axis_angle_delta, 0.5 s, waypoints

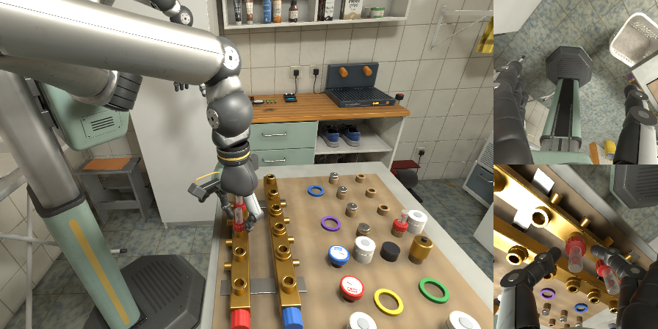R 129 -580 108, 0 0 -100, 3 100 0, 38, tips 0 -28 144, 23 101 130, 0 27 146, -23 102 130. L 408 -47 239, 0 0 -100, 0 -100 0, 126, tips 0 76 145, 23 -74 147, 0 -74 147, -23 -74 147. Base. Camera -132 -881 482, 60 61 -52, 70 -71 -4

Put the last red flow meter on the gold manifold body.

right position: 4.8 -2.0 5.5; rotation: -0.54 -0.24 0.81 0.5; gripper: 3.9; thumb: 0.0 0.0 0.0; index: 0.0 0.1 -0.1; middle: 0.0 0.1 0.0; ring: 0.0 0.0 0.0
left position: 0.0 0.0 0.0; rotation: -0.99 -0.08 0.15 0.1
base: 0.0 0.0 0.0
